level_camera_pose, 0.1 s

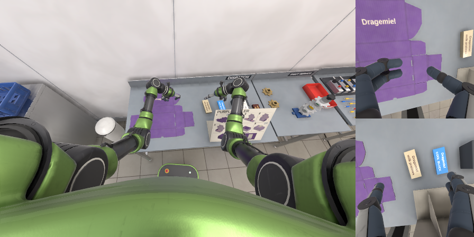R 288 749 540, -3 96 27, 100 3 -1, 126, tips 0 -75 146, 12 74 147, -12 74 147. L -45 779 552, 17 97 19, 98 -15 -10, 45, tips 0 31 130, 12 -31 131, -12 -31 131. Base. Camera 963, 0 90 44, 100 0 0
R572687385497596527600503499126t500500500i500500500m500500500 L489695388517597519598485490045t500500500i500500500m500500500 B500500500

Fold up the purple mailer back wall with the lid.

R563690383491597522599510496126 Lt500499499
